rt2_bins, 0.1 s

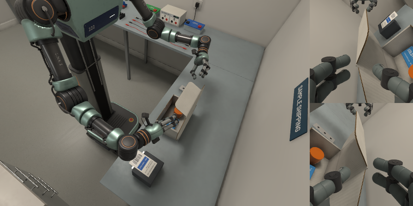R 605 -167 271, 28 93 -22, 62 0 78, 30, tips 0 -24 145, 12 24 146, -12 23 147. L 606 160 271, 27 -94 -22, -62 0 -78, 30, tips 0 24 145, 12 -23 147, -12 -23 147. Base. Camera 689 -538 882, -25 54 -81, 86 51 7

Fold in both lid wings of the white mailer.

0 135 119 117 132 161 114 195 128 128 128 128 128 128 128 128 128 135 136 117 125 161 142 195 128 128 128 128 128 128 128 128 128 128 128 128
